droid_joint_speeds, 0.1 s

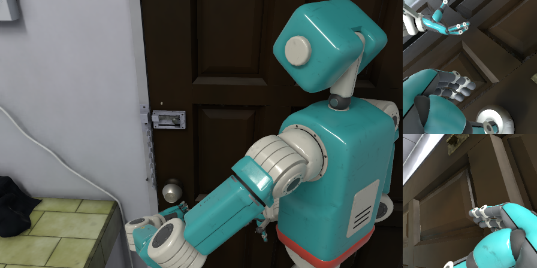R joints -9 13 -51 109 -32 -70 57, 208 -10 826, 0 0 -100, 100 0 0, 63, tips 10 -8 81, 14 69 82, 3 70 83, -8 70 80, -19 69 68. L joints 18 52 -40 72 -34 57 -11, 337 177 902, 82 -47 -34, 50 87 0, 41, tips 10 -5 82, 14 -56 83, 3 -56 83, -8 -57 80, -18 -58 72. Torso joints 449. Camera -279 529 1523, 71 -52 -47, -59 -81 -1

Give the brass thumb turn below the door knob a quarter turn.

[-0.01, 0.03, 0.00, 0.04, -0.02, 0.01, 0.01, 0.00, 0.000, 0.000, 0.000, 0.000, 0.000, 0.000, 0.000, 0.000, 0.000, 0.000, 0.000, 0.000, 0.000, 0.000, 0.000, -0.01, -0.01, 0.03, -0.02, 0.00, 0.03, -0.03, 0.36, 0.000, 0.000, 0.000, 0.000, 0.000, 0.000, 0.000, 0.000, 0.000, 0.000, 0.000, 0.000, 0.000, 0.000, 0.000, -0.091]
